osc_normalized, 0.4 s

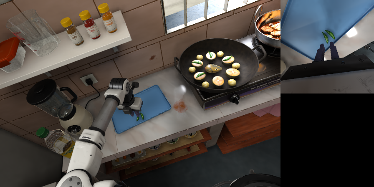R 709 185 712, -1 0 -100, -47 -88 1, 19. Base. Camera 288 102 1382, 62 3 -78, -25 -94 -24

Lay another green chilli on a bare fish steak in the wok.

[0.003, 0.006, -0.085, 0.000, 0.000, 0.001, 0.65, 0.000, 0.000, 0.000]
